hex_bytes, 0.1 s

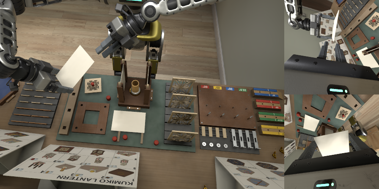R -283 629 373, 45 85 28, -62 7 78, 103. L -123 530 431, -77 52 -36, 48 85 21, 24. Base. Camera 1746, 2 89 45, 100 -3 0

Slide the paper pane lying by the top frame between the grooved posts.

7ED7FE7D68418168D429E8207FE83B8107FE7F5C86800800800
